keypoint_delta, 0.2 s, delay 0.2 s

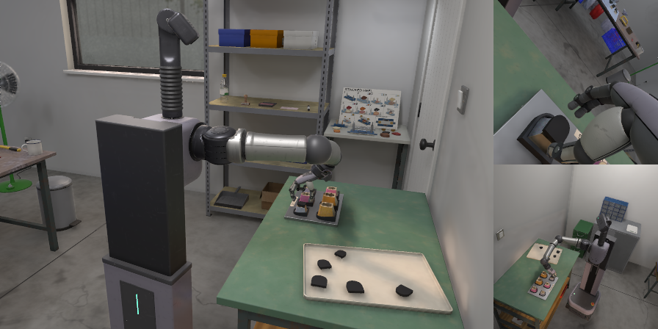R 223 611 1379, 0 100 0, -96 0 30, 46, tips 12 10 105, 20 68 106, 5 68 105, -8 34 55. Base. Camera 1505, 1 33 94, 100 -2 0

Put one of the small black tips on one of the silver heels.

R500495501504500498496500503t500497500i500503500m500504500r500500500
